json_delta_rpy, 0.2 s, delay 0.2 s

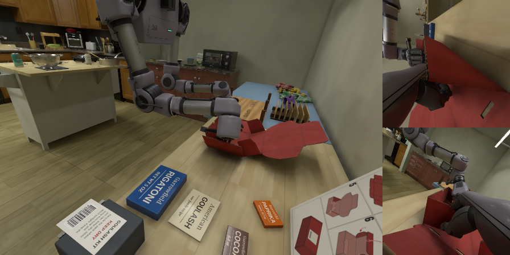R 400 -57 864, -13 33 -93, -8 94 34, 0, tips 15 42 124, 21 56 125, 5 54 125, -11 52 122, -29 51 109. L 457 113 846, 71 -9 -70, 13 99 0, 0, tips 13 -50 120, 21 -52 125, 5 -55 125, -11 -46 120, -29 -52 109. Base. Camera 504 -727 1241, -30 85 -44, 93 37 7

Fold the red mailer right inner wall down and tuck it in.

{"right": {"ring": {"ring_x": 0.0, "ring_y": -1.1, "ring_z": -1.1}}, "left": {"position": {"x": 0.0, "y": 2.4, "z": 23.7}, "grip": 0.01, "thumb": {"thumb_x": -3.0, "thumb_y": 26.8, "thumb_z": 9.3}, "index": {"index_x": 1.0, "index_y": -16.4, "index_z": 5.0}, "middle": {"middle_x": 0.0, "middle_y": -9.3, "middle_z": 3.1}, "ring": {"ring_x": -1.0, "ring_y": -10.9, "ring_z": 1.6}, "little": {"little_x": -1.0, "little_y": -6.0, "little_z": -0.8}}}
